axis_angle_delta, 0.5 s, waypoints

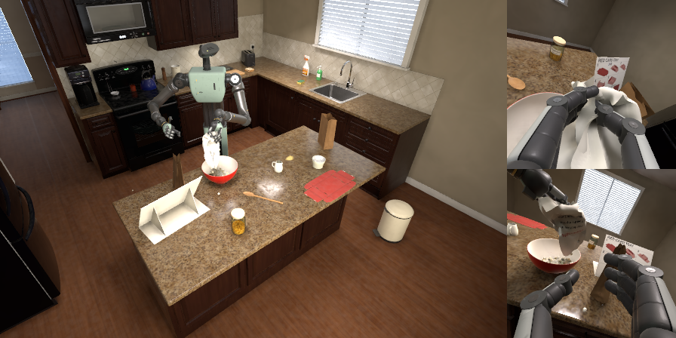R 596 -206 1209, 76 64 -10, 62 -67 42, 36, tips 0 -27 145, 23 26 146, 0 26 147, -23 26 147. L 735 99 1257, 92 -13 -38, 4 -91 41, 0, tips 0 5 143, 23 1 146, 0 -13 150, -23 -29 146. Base. Camera 2543 367 2303, -81 1 -59, 1 100 0

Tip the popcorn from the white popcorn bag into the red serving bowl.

right position: -0.1 0.1 0.0; rotation: -0.98 0.09 0.15 0.1; thumb: 0.0 0.0 0.0; index: 0.0 0.0 0.0; middle: 0.0 0.0 0.0; ring: 0.0 0.0 0.0
left position: -0.1 0.2 1.1; rotation: -0.50 -0.86 0.11 0.3; thumb: 0.0 -1.2 -0.5; index: 0.0 0.7 -0.3; middle: 0.0 1.8 -0.8; ring: 0.0 0.1 0.0
base: 0.0 0.0 0.0
